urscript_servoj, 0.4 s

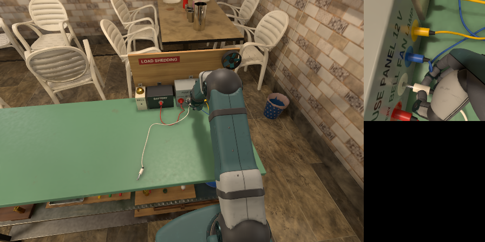R joints 9 53 85 14 118, 747 -86 42, 70 43 -57, -16 -69 -71, 2, tips 17 33 107, 19 57 109, 7 44 65. Torso joints 600. Base. Head -15 49. Camera 15 153 769, 64 -17 -75, -26 -97 0
servoj([0.1579, 0.9276, 1.4885, 0.2388, 2.0552])
rq_move(249)
set_thumb([0.017, 0.033, 0.107])
set_index([0.019, 0.057, 0.109])
set_middle([0.007, 0.044, 0.065])
set_torso([0.600])
set_base([0.000, 0.000, 0.0000])
set_head([-0.2628, 0.8484])

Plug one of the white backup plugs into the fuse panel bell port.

servoj([0.1485, 0.9238, 1.5792, 0.0165, 2.2484])
rq_move(254)
set_thumb([0.018, 0.037, 0.105])
set_index([0.019, 0.053, 0.107])
set_middle([0.007, 0.044, 0.067])
set_base([0.000, 0.000, 0.0001])
